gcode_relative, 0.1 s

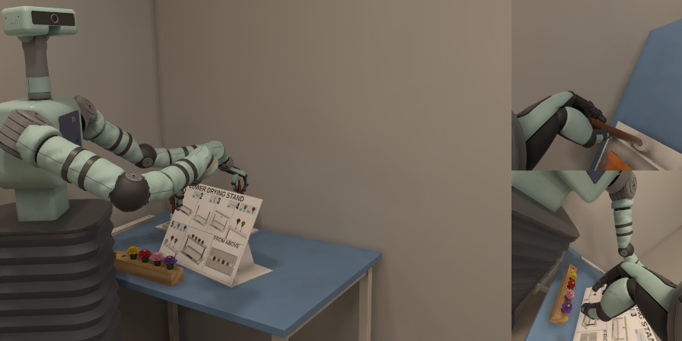R 350 26 306, -18 20 -96, -52 81 26, 15, tips 13 20 104, 13 59 105, 6 36 62. L 543 586 192, -1 0 -100, -88 -48 1, 9, tips 12 -27 104, 20 -47 105, 6 -49 104. Base. Camera 551 -1570 746, 3 98 -21, 100 -3 -2

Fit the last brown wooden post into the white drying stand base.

T2 G91 G1 X0.4 Y0.1 Z-1.0 A0.0 B0.0 C0.0 S0.0
